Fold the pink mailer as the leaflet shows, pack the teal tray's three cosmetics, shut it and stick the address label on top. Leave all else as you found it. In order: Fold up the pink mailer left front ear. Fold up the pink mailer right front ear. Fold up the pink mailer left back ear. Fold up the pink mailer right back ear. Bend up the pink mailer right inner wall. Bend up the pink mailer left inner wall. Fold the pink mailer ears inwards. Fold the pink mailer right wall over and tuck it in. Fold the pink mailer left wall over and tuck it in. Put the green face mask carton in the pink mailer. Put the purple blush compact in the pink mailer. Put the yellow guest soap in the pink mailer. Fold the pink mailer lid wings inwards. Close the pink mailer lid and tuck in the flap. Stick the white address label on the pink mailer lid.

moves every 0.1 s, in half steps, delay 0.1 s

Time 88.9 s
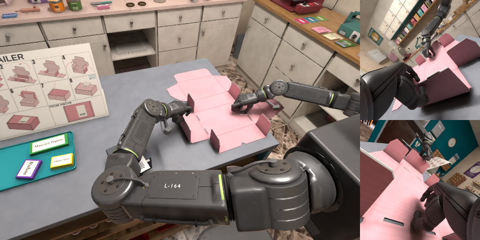C548 R575673418468595498406468493014t515521590i514559591m505536562r492534555l482533550e675630388 L513658392530592525430539441008t516474589i514442592m505464563r492467555l482468550e474615297

L498508499492500512500t499505503
L469506486489500512500t499504502
Rt502501501 L447514478488500514500
L433520473489498512500
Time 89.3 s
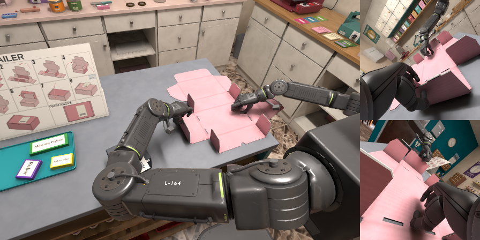C548 R575673418468595498406468493014t515521590i514559591m505536562r492534555l482533550e675630388 L512660392525594521428533439015t514480592i514442592m505464563r492467555l482468550e474615299

L427520472489500512500t500500499
R499508494t502501500 L435498474492500509500
R502492497 L456462482t500499498
R504470498t502501500 L478444490498500503500
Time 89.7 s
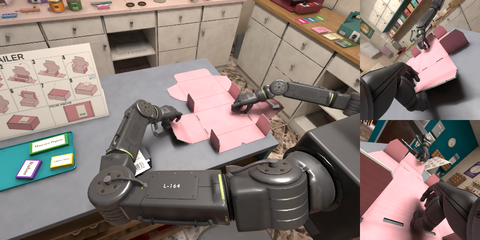C548 R575673418468595498406468493015t515520591i514559591m505536562r492534555l482533550e675630388 L501662387520597516426525438015t514481592i514442592m505464563r492467555l482468550e473613296

R504446498 L492454494
R506440499t499500500
Rt498499500
hold
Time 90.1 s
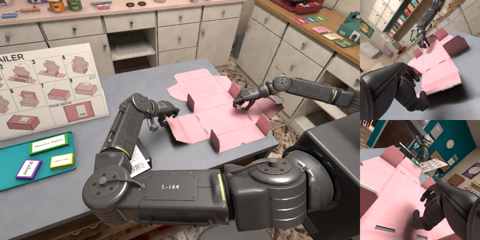C548 R576666418466594498406466493014t516521591i514559591m505536562r492534555l482533550e677627388 L499656386519597515426524437015t514480590i514442592m505464563r492467555l482468550e472610294

R501494498
hold
hold
hold
Lt500502503i499497504m500500503r500500501
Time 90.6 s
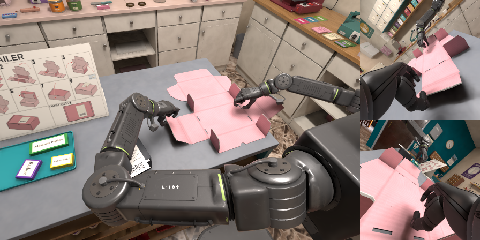C548 R576665418466594498406466493015t514520591i514559591m505536562r492534555l482533550e678627389 L499655387519597515426524437015t514480590i514442592m505464563r492467555l482468550e472609294

Lt500510511i499487512m500498517r500501512l501501503
Lt500521514i501477513m499481535r499491533l501499522
Lt501525509i503477507m498453537r497462544l497480539
Lt499519502i504484500m499455523r498448533l492451533
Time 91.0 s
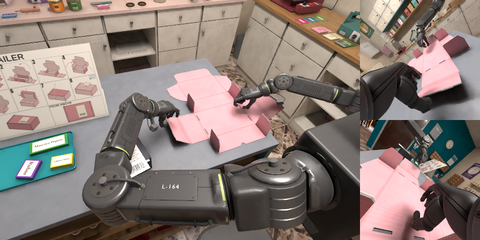C548 R576665418466594497406466493015t514520591i514559591m505536562r492534555l482533550e678627388 L499656387519597515426524437045t514496604i514421606m504454592r491464580l484469565e472609294

Lt498510499m500467506r499456512l493448512
Lm500485499r500478500l496469497
Lt499502499r500490498l500487495
Ri500500501 Ll501494497
